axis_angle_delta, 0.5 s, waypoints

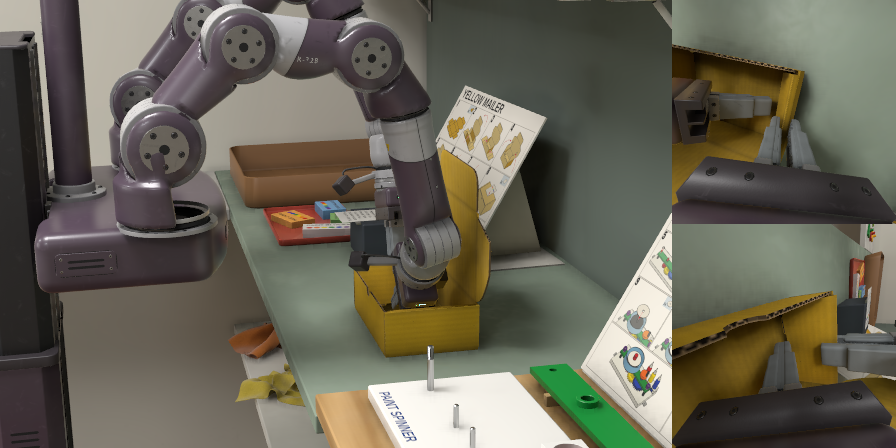R 420 -25 24, 1 77 -64, 2 64 77, 0. L 431 24 66, -1 -25 -97, 2 97 -25, 14. Base. Camera -5 -1613 584, 19 95 -26, 98 -21 -2

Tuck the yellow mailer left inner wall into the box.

right position: 0.0 3.4 -1.2; rotation: -0.96 0.09 -0.26 0.8; gripper: 0.0
left position: 0.0 0.0 0.0; gripper: 1.3
base: 0.1 0.0 0.0
